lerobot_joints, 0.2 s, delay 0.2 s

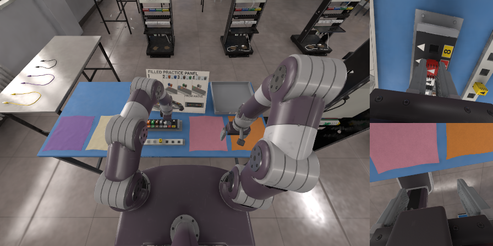R joints 12 8 31 123 -1 18 -12, 318 -247 201, -1 0 -100, 0 -100 0, 94. L joints -11 57 21 75 -1 27 101, 506 106 57, 1 1 -100, -100 1 -1, 21. Torso joints 774. Base. Camera 10 -1 854, 52 0 -85, 0 -100 0
{"right_j1.pos": 12.5, "right_j2.pos": 8.4, "right_j3.pos": 31.5, "right_j4.pos": 123.0, "right_j5.pos": -0.5, "right_j6.pos": 17.5, "right_j7.pos": -12.0, "right_grip.pos": 100, "left_j1.pos": -10.7, "left_j2.pos": 56.7, "left_j3.pos": 20.6, "left_j4.pos": 75.2, "left_j5.pos": -1.2, "left_j6.pos": 27.2, "left_j7.pos": 101.3, "left_grip.pos": 22, "t1.pos": 773.6, "forward.pos": 0.0, "left.pos": 0.0, "turn_left.pos": 0.0}

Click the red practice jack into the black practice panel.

{"right_j1.pos": 12.4, "right_j2.pos": 8.6, "right_j3.pos": 31.4, "right_j4.pos": 122.8, "right_j5.pos": -0.6, "right_j6.pos": 17.8, "right_j7.pos": -11.9, "right_grip.pos": 100, "left_j1.pos": -10.7, "left_j2.pos": 58.7, "left_j3.pos": 20.5, "left_j4.pos": 73.7, "left_j5.pos": -1.0, "left_j6.pos": 26.7, "left_j7.pos": 101.1, "left_grip.pos": 0, "t1.pos": 773.3, "forward.pos": -0.1, "left.pos": -0.1, "turn_left.pos": 0.0}
